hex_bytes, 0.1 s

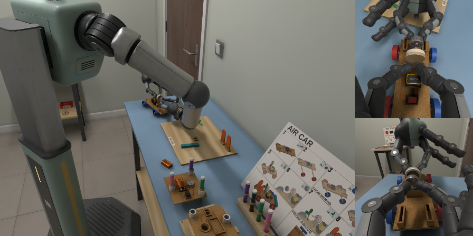R -54 655 1261, -56 1 83, 83 1 56, 6, tips 0 -13 145, 23 78 145, 0 10 147, -23 84 143. L -99 650 1327, 44 64 -63, -82 0 -57, 3, tips 0 11 145, 23 -101 131, 0 -9 146, -23 -101 131. Base. Camera 743, 1 52 86, 100 -2 0

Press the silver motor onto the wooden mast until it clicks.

800800800800800800FFF800800800800800800800800800800800800800800800800800800F92800800800800800800800800800800800800800800800
